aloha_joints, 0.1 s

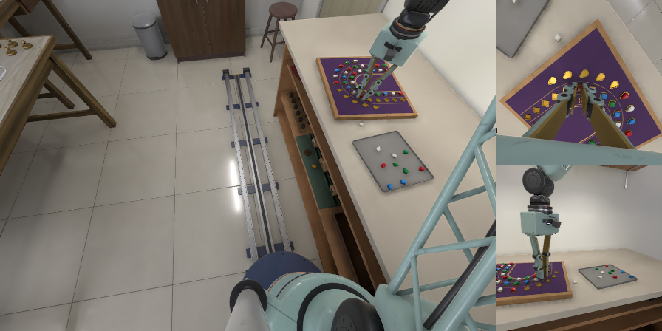R joints -10 42 94 0 44 23, 846 146 48, 0 0 -100, 22 97 0, 11. Torso joints 35. Base. Camera 34 242 625, 41 23 -88, 50 -87 0
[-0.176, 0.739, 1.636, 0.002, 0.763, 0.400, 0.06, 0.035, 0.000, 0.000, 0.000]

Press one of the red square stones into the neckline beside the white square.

[-0.176, 0.762, 1.642, 0.002, 0.737, 0.400, 0.00, 0.034, 0.000, 0.000, 0.000]
